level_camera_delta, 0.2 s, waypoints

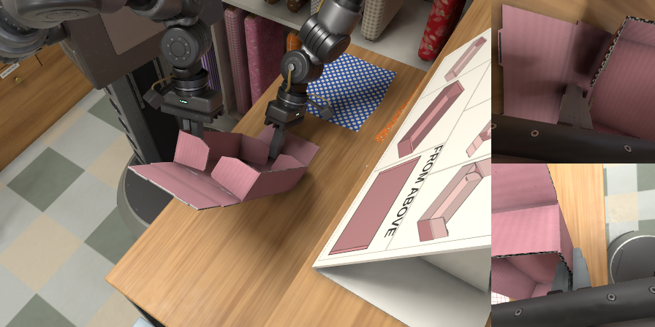R -155 714 528, -6 92 -40, -89 13 43, 2. L 0 871 618, -32 82 -48, -46 -58 -67, 0. Base. Camera 887, -6 83 56, 100 8 0

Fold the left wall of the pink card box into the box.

R492512488510500494498 L500505500501500500500 B500500500
